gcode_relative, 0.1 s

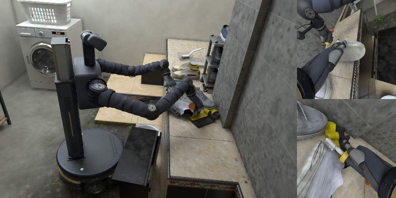R 678 -308 731, -15 4 -99, 83 -54 -14, 0, tips 65 96 78, 21 42 88, 5 39 83, -11 38 75, -29 42 59. L 573 -88 754, -2 -8 -100, -17 98 -8, 30, tips 55 -104 74, 26 -144 96, 4 -154 101, -18 -145 96, -40 -123 85. Base. Camera -10 -1355 1564, 28 80 -53, 95 -29 6

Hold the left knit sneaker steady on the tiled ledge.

T1 G91 G1 X0.2 Y0.5 Z0.8 A-0.2 B-0.1 C1.0 S0.0
T1 M100 (index) -0.1 -0.4 -0.9
T1 M100 (middle) 0.0 -0.6 -1.5
T1 M100 (ring) 0.0 -1.2 -1.3
T1 M100 (little) 0.0 -0.1 -1.0
T2 G91 G1 X0.0 Y0.0 Z0.0 A0.0 B0.0 C0.0 S28.8
